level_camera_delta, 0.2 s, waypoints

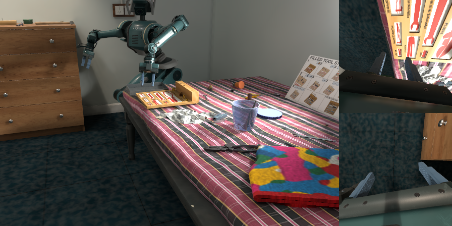R -660 477 2384, -28 94 -18, -55 0 84, 110. L -127 455 1732, -8 92 -39, 100 9 2, 48. Base. Camera 575, 0 34 94, 100 0 0

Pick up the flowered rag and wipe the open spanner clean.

R500500500 L549503461487491495507
